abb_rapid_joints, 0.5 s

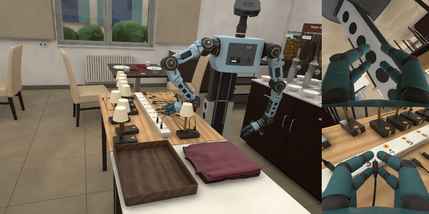R joints 37 68 -112 114 36 -109 -81, 106 -479 883, -34 -85 -41, -93 37 0, 4, tips 18 -10 131, 19 10 131, -19 12 132, -19 -12 131. L joints -6 33 -97 32 7 51 -146, -26 223 633, -10 -77 -63, 66 -53 53, 17, tips 19 17 131, 19 -17 131, -19 -16 131, -19 17 131. Torso joints 827. Base. Camera 1550 -751 1465, -92 16 -36, 14 99 7
T_ROB_R: MoveAbsJ [37.2,68.2,-112.2,113.8,35.7,-109.3,-80.9], vmax, fine, tool0;
T_ROB_R: g_MoveTo 4.0;
T_ROB_R: Set_thumb [18.4,-10.0,131.2];
T_ROB_R: Set_index [18.6,10.2,131.0];
T_ROB_R: Set_middle [-18.6,11.7,131.5];
T_ROB_R: Set_ring [-18.6,-12.0,131.5];
T_ROB_L: MoveAbsJ [-5.5,32.8,-97.5,32.4,6.8,50.9,-145.9], vmax, fine, tool0;
T_ROB_L: g_MoveTo 17.2;
T_ROB_L: Set_thumb [18.6,16.8,131.2];
T_ROB_L: Set_index [18.6,-16.6,131.1];
T_ROB_L: Set_middle [-18.6,-16.4,131.0];
T_ROB_L: Set_ring [-18.6,16.7,131.1];
Set_torso [826.9];
Set_base [0.0,0.0,0.0];

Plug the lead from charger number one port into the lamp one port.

T_ROB_R: MoveAbsJ [46.4,94.3,-103.2,122.8,48.4,-92.1,-94.4], vmax, fine, tool0;
T_ROB_R: g_MoveTo 4.2;
T_ROB_R: Set_thumb [18.4,-10.1,131.2];
T_ROB_R: Set_index [18.6,9.5,130.8];
T_ROB_R: Set_middle [-18.6,-2.3,125.5];
T_ROB_R: Set_ring [-18.6,3.0,125.5];
T_ROB_L: MoveAbsJ [-5.5,33.0,-97.5,32.6,6.8,50.6,-145.9], vmax, fine, tool0;
T_ROB_L: g_MoveTo 17.6;
T_ROB_L: Set_thumb [18.6,16.4,130.7];
T_ROB_L: Set_index [18.6,-17.2,130.6];
T_ROB_L: Set_middle [-18.6,-16.8,131.1];
T_ROB_L: Set_ring [-18.6,16.5,131.1];
Set_base [0.1,0.1,0.0];
